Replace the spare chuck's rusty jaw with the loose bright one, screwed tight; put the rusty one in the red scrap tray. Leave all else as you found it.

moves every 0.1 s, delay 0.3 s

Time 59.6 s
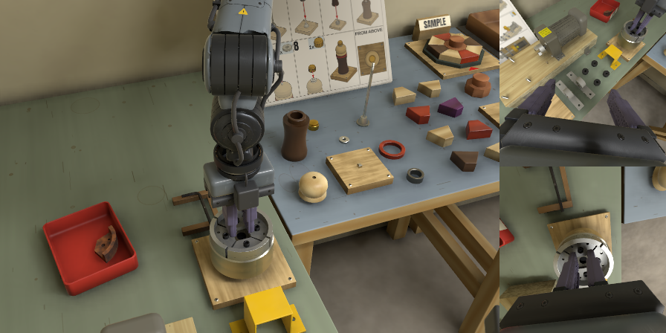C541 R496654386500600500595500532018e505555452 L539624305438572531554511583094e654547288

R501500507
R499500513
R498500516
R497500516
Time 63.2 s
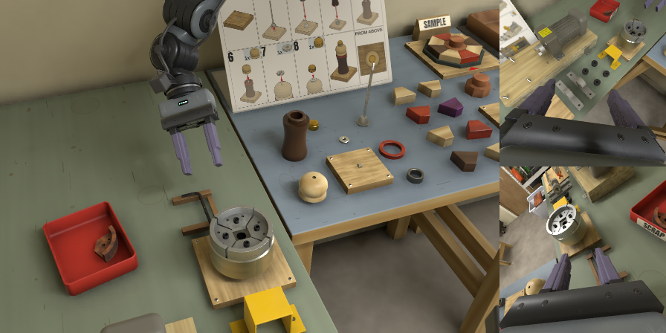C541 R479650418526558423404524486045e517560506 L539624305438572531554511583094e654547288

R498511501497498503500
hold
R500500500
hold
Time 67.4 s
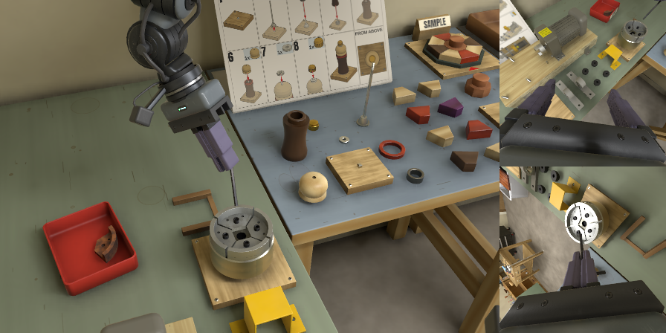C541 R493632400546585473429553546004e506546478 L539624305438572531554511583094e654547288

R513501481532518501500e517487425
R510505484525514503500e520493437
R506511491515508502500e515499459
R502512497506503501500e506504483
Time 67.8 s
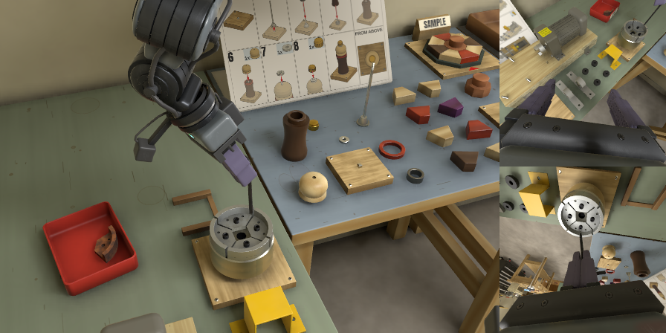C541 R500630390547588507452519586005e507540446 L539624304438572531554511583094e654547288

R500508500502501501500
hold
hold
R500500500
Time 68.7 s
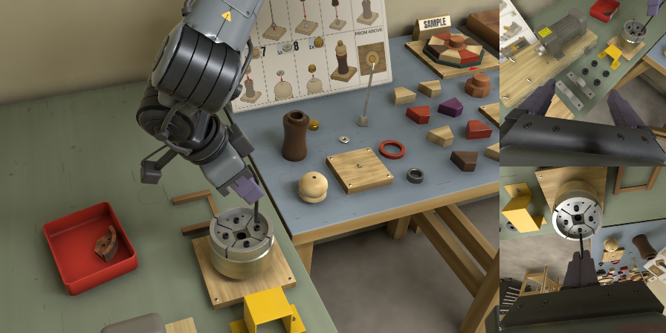C541 R502635387546587519462500592005e513539427 L539624305438572531554511583094e654547288

R500505500
R500504501500501500500
R500503500500506500500
R500502500500511500500
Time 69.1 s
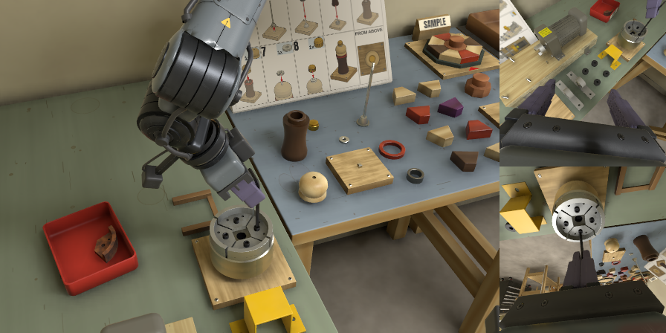C541 R502637387547586519462500592005e513541427 L539624304438572531554511583094e654547288

R501502501500514500500
R501502501500516500500
R500501501500518500500
R500501501500520500500
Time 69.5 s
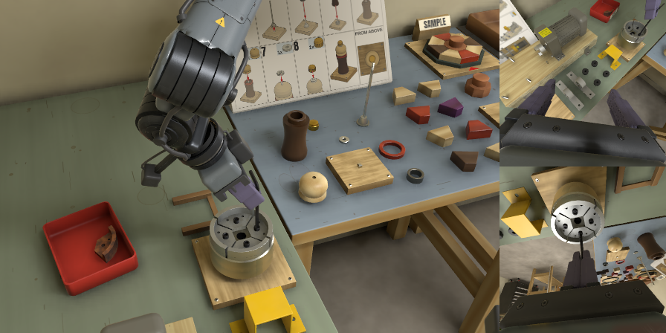C541 R502638387548586514473500596005e510543433 L539624304438572531554511583094e654547288

R500501501500521499500
R501501501500521499500
R501501501500513500500
hold
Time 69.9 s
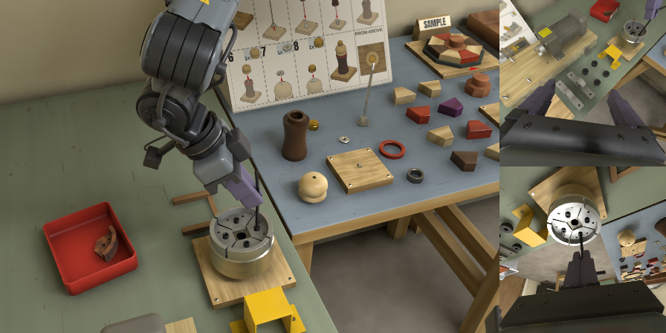C541 R502638387550587499501500600005e506546447 L539624304438572531554511583094e654547288

hold
R500501500500500500500
R500501500500502500500
R501501500500512500500
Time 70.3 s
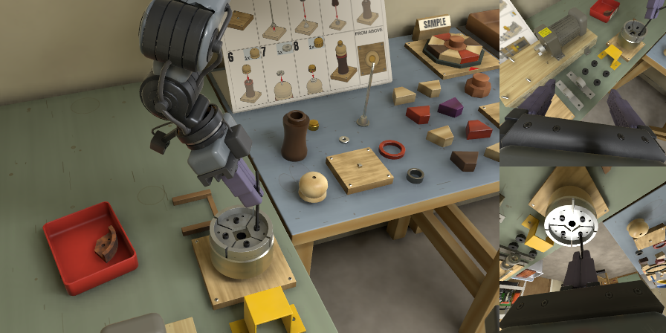C541 R502638388549586491517500599004e505548453 L539624304438572531554511583094e654547288

R501501501500522500500
R501501501500526500500
R501501501500527500500e502507540
R501501501501526500500
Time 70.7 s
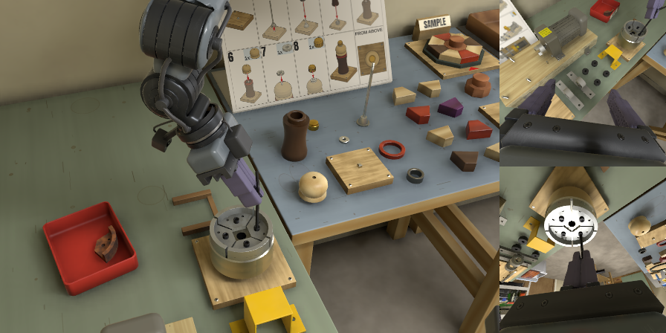C541 R502638388548587488525500597004e505549457 L539624304438572531554511583094e654547288

R501501501501525500500
R501501501501525500500
R501501501500524500500
R501501500500523500500
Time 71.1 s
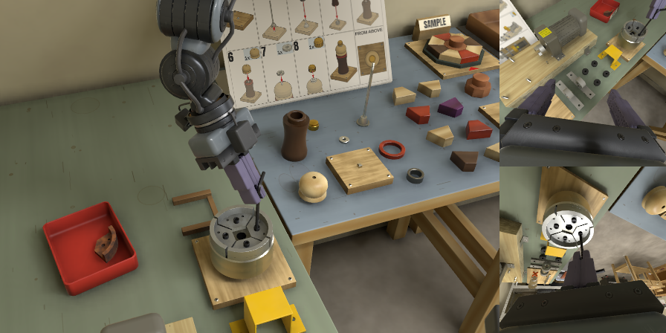C541 R502638388540586469561500580004e505553474 L539624305438572531554511583094e654547288

R501501500501523500500
R501501500501523500500
R501501500501522500500
R501501500501521500500
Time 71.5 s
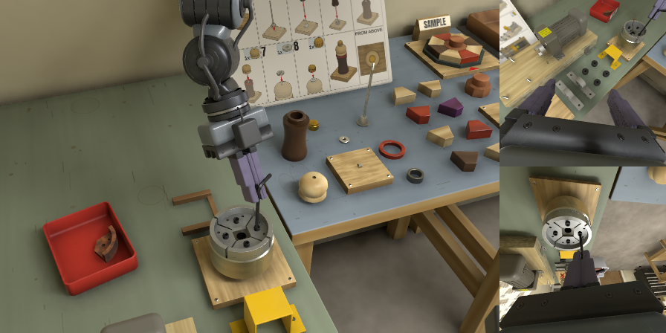C541 R503638388527586457585500553004e508556486 L539624305438572531554511583094e654547288

R501501500502520500500
R501501500502520500500
R501501500502520500500
R501501500502519500500
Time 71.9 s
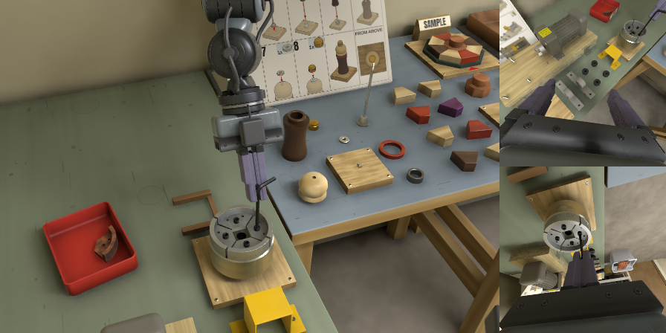C541 R503638388513586450597500524004e510558493 L539624305438572531554511583094e654547288

R501501500502518500500
R501501500503517500500e497498494
R501501501503516500500
R500501501502511500500
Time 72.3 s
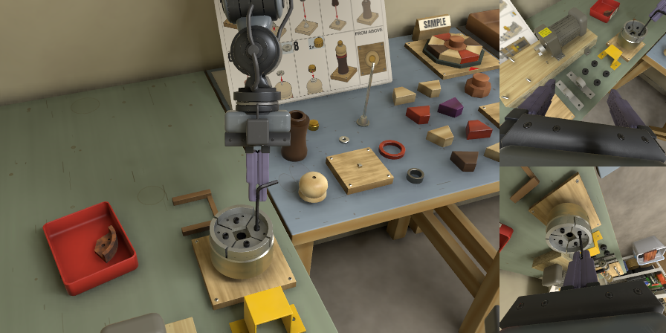C541 R503638388499585448600499497004e512559496 L539624305438572531554511583094e654547288

hold
hold
hold
R500501501503503500500
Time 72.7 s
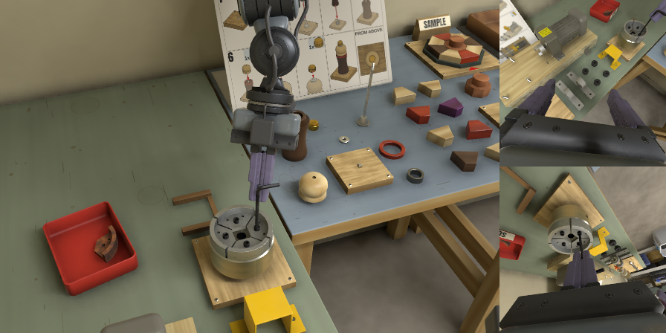C541 R503638388489585449598499478004e512559496 L539624304438572531554511583094e654547288

R500501501504499500500
R499501501504489500500
R499496501503486500500
R500487501501492500500
R499483502499493503500
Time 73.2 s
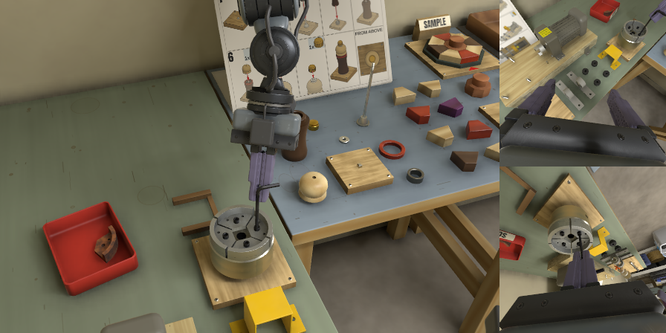C541 R503638388490586450598500480004e511559495 L539624304438572531554511583094e654547288

R496486504498485507500
R494492508497475512500
R490495511494467517500
R489498514493462520500
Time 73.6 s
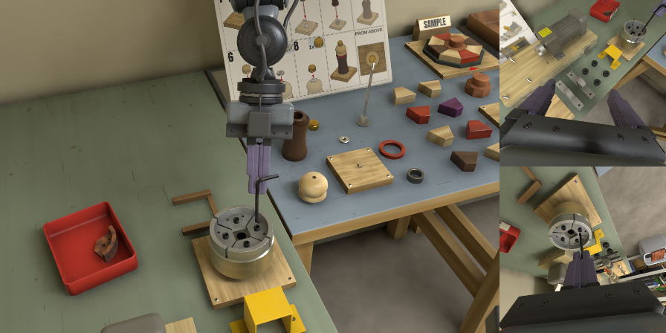C541 R503634389497587450600501496004e511557496 L539624304438572531554511583094e654547288

R489500514492460522500
R489502514491461523500
R489503514491462525500
R488505514490462526500
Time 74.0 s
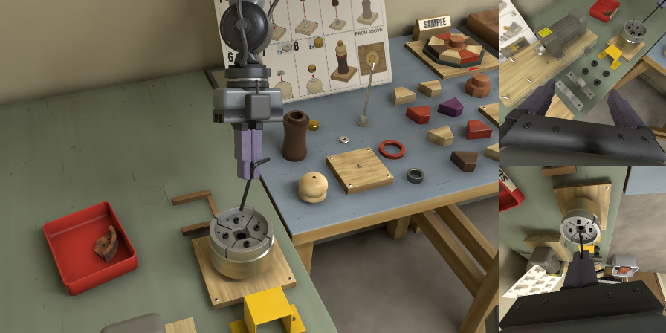C541 R499631393502583444588526541004e515557503 L539624305438572531554511583094e654547288

R488506514489463526500
R488507515489464527500
R489508515488465528500
R489509514487466529500
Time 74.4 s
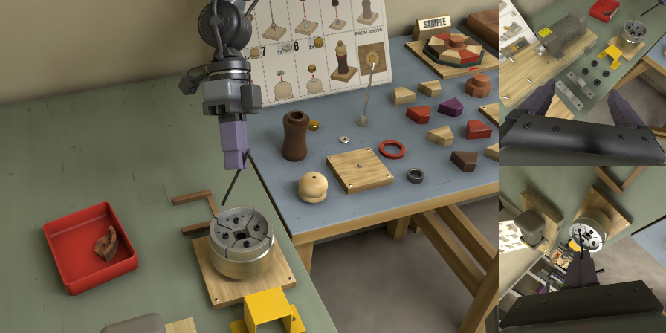C541 R494633400509576435535558573004e519558510 L539624305438572531554511583094e654547288

R489511514487467529500
R489512514486469530500
R489514514485470530500e497500498
R490517514486471530500
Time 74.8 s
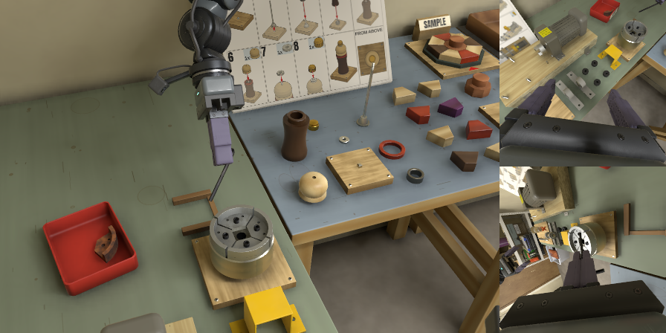C541 R489636406515568428468572562004e522559513 L539624304438572531554511583094e654547288

R489518513485472531500
R490524514485474530500
R490528513485476529500
R491533511487480526500
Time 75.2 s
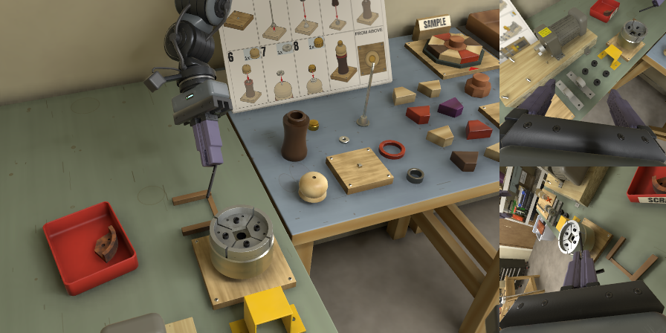C541 R483644413521559422414549514004e520561511 L539624304438572531554511583094e654547288

R493539508489485520500
R497538505493490513500
R499531502497496506500
R499521501
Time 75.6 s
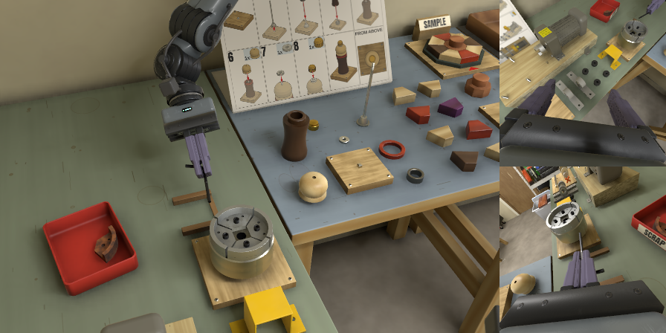C541 R479655418526552419403513478004e517565505 L539624305438572531554511583094e654547288

R500512501
R500506500
hold
hold
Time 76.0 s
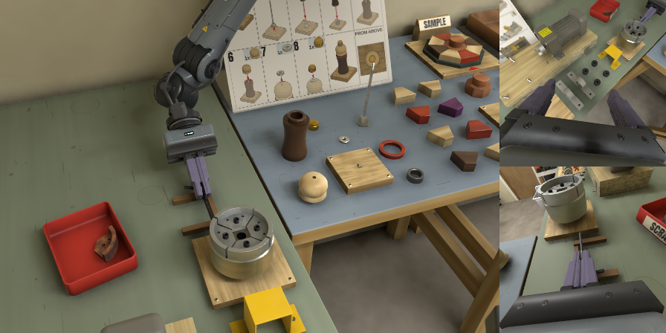C541 R479669420527550418405500469004e515574498 L539624304438572531554511583094e654547288

R500502500500500500518
hold
hold
hold
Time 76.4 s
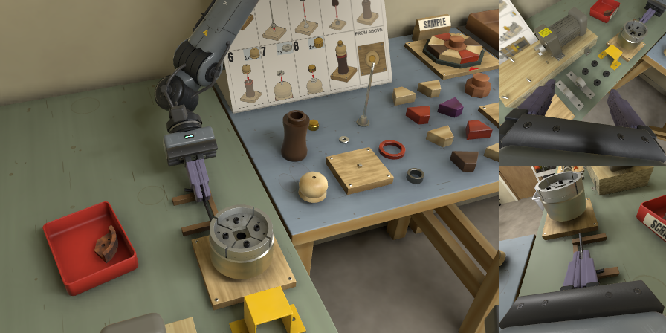C541 R478670419527550417405500469004e515575497 L539624305438572531554511583094e654547288

hold
R500500500
hold
hold
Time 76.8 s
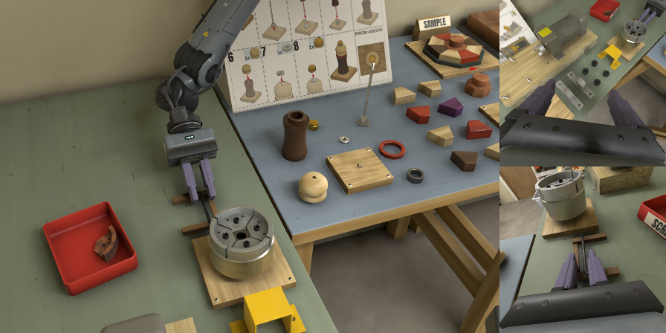C541 R479670419527549417405500469022e515576497 L539624304438572531554511583094e654547288

R500487500
R499472501500500500529
R497457504
R497448508501500500540
R495446515500500500540
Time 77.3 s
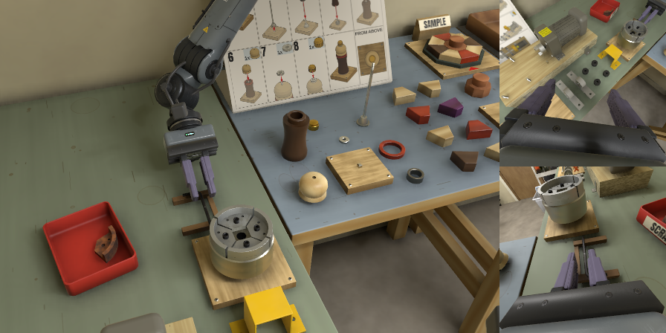C541 R478664420527550417405500469022e515571500 L539624304438572531554511583094e654547288

R494452522500499499540
R493468523500499499540
R493484519500499500532
R496494511
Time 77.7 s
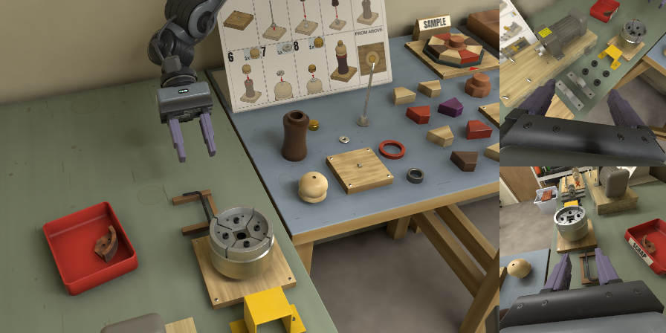C541 R477644425526550417405500469051e519562509 L539624304438572531554511583094e654547288

R499498504
hold
hold
hold
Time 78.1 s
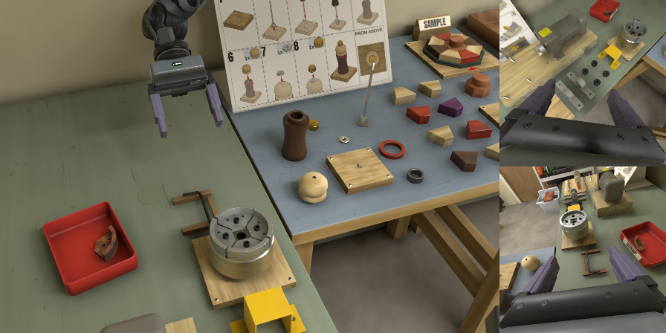C541 R474638431527550418405500468090e523559514 L539624305438572531554511583094e654547288

hold
hold
hold
hold
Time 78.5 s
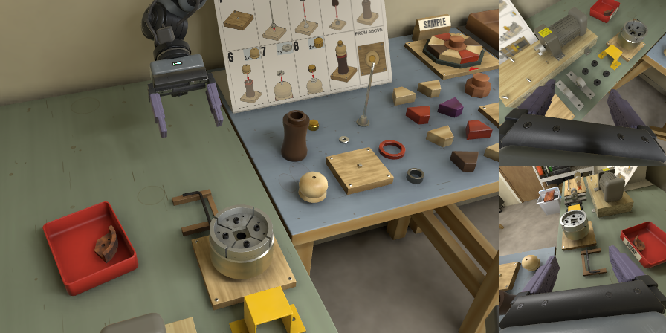C541 R475638431527550418405500468090e523559514 L539624304438572531554511583094e654547288

hold
hold
hold
hold
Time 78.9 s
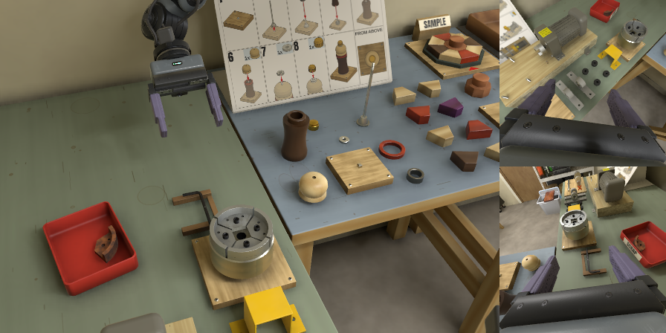C541 R475638431527550418405500468090e523559514 L539624304438572531554511583094e654547288

done
